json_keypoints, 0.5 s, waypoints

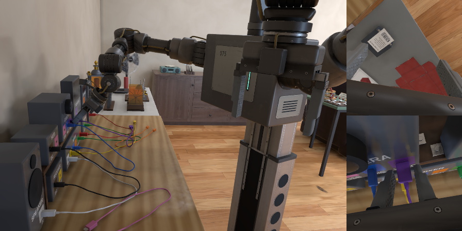R 590 -396 183, 63 -24 -74, -35 -94 0, 30. L 414 397 414, -1 0 -100, -34 94 0, 110. Base. Camera 768 669 534, -49 -82 -29, -86 50 6
{"right": {"points": [514.3, -367.3, 272.1, 598.7, -372.4, 183.3, 581.0, -419.2, 183.2]}, "left": {"points": [415.0, 396.9, 533.7, 392.0, 457.9, 413.8, 436.8, 335.8, 413.6]}, "base": [0.0, 0.0, 0.000]}

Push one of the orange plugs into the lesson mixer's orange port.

{"right": {"points": [493.3, -360.8, 284.9, 577.4, -365.5, 195.7, 559.2, -412.9, 195.5]}, "left": {"points": [414.3, 397.3, 533.8, 391.4, 458.2, 413.8, 436.2, 336.2, 413.7]}, "base": [-0.2, 0.0, 0.000]}
